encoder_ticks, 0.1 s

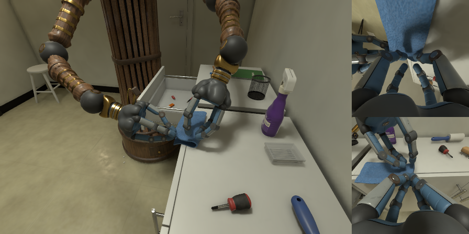R joints 73 43 -92 83 109 -31 63, 812 -280 837, 70 64 -31, 32 -67 -67, 0, tips 0 -10 181, 8 0 183, -1 10 181, -12 2 179. L joints -3 75 -98 37 116 -48 -63, 864 -216 850, 10 -56 -82, 3 83 -56, 28, tips 0 24 179, 24 0 179, 0 -24 179, -24 0 179. Torso joints 352. Camera 1188 -504 1223, -67 45 -59, 56 83 -1
2883,2542,1005,2992,3285,1693,2767,0,0,-10,181,8,0,183,-1,10,181,-12,2,179,2011,2900,932,2467,3363,1505,1329,28,0,24,179,24,0,179,0,-24,179,-24,0,179,352

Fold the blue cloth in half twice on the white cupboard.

2883,2539,1007,2989,3285,1692,2763,0,0,26,154,-45,0,139,0,-38,138,33,0,141,2006,2890,934,2457,3361,1516,1328,28,0,25,180,25,0,180,0,-24,180,-24,0,179,352
